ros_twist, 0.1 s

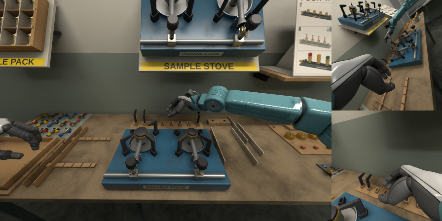R 650 -18 145, 0 71 -71, 100 4 3, 27, tips 15 26 125, 21 67 126, 4 68 125. L 409 385 182, 17 -20 -97, -65 72 -26, 22, tips 15 -28 124, 21 -65 125, 5 -65 125. Base. Head 0 33. Camera 212 0 437, 84 0 -54, 0 -100 0

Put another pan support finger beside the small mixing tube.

right_twist: {linear: {x: 0.051, y: -0.104, z: -0.016}, angular: {x: -0.05, y: -0.01, z: -0.99}}
right_gripper: {position: 0.027}
right_thumb: {thumb_x: 0.000, thumb_y: 0.000, thumb_z: 0.000}
right_index: {index_x: 0.000, index_y: 0.000, index_z: 0.000}
right_middle: {middle_x: 0.000, middle_y: 0.000, middle_z: 0.000}
left_twist: {linear: {x: 0.000, y: 0.000, z: 0.000}, angular: {x: 0.00, y: 0.00, z: 0.00}}
left_gripper: {position: 0.022}
left_thumb: {thumb_x: 0.000, thumb_y: 0.000, thumb_z: 0.000}
left_index: {index_x: 0.000, index_y: 0.000, index_z: 0.000}
left_middle: {middle_x: 0.000, middle_y: 0.000, middle_z: 0.000}
cmd_vel: {linear: {x: 0.000, y: 0.000}, angular: {z: 0.00}}
head: {pan: 0.00, tilt: 0.00}
